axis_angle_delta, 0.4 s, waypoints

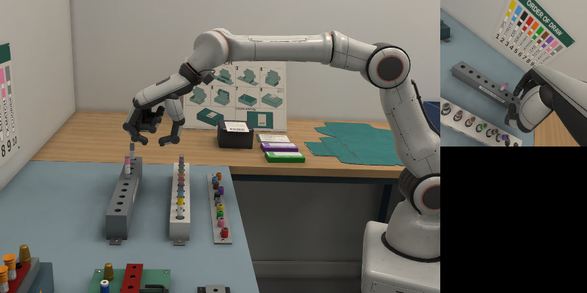R 747 238 140, 5 2 -100, 92 39 5, 11, tips 24 43 155, 25 90 156, 9 61 105, -14 58 93, -30 55 85. Camera 268 1183 514, 29 -90 -33, -95 -32 6

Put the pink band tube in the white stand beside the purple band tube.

position: 4.3 5.1 -1.3; rotation: 0.50 -0.86 0.07 1.1; gripper: 1.1; thumb: 0.0 0.0 -0.1; index: 0.0 0.0 0.0; middle: 0.0 0.0 0.0; ring: 0.0 0.0 0.1; little: 0.0 0.0 0.0
